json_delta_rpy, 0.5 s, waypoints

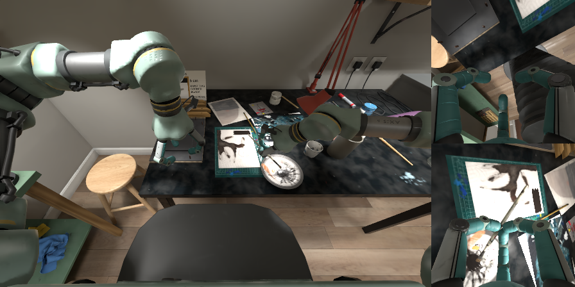R 492 -182 833, 37 44 -82, 81 -58 5, 4, tips 0 -14 132, 7 4 132, -7 5 132. L 378 97 940, 0 0 -100, -1 -100 0, 46, tips 0 31 133, 27 -15 133, -27 -15 132. Base. Head 0 47. Camera 104 -2 1278, 68 0 -74, -1 -100 0

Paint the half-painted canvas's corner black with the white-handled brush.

{"right": {"position": {"x": -8.6, "y": -1.0, "z": -21.5}, "rotation": {"roll": 0.0, "pitch": 0.4, "yaw": 0.1}, "grip": 0.00, "thumb": {"thumb_x": 0.0, "thumb_y": 2.8, "thumb_z": -1.3}, "index": {"index_x": -4.0, "index_y": -2.3, "index_z": -3.1}, "middle": {"middle_x": 3.9, "middle_y": -2.4, "middle_z": -3.0}}, "left": {"position": {"x": 0.6, "y": 0.2, "z": -0.3}, "rotation": {"roll": -0.1, "pitch": 0.1, "yaw": 0.5}, "thumb": {"thumb_x": 0.0, "thumb_y": -0.3, "thumb_z": 0.3}, "index": {"index_x": -0.5, "index_y": 0.0, "index_z": 0.4}, "middle": {"middle_x": 0.6, "middle_y": 0.0, "middle_z": 0.3}}, "base": {"forward": -0.2, "left": -0.1, "turn_left": 0.0}}
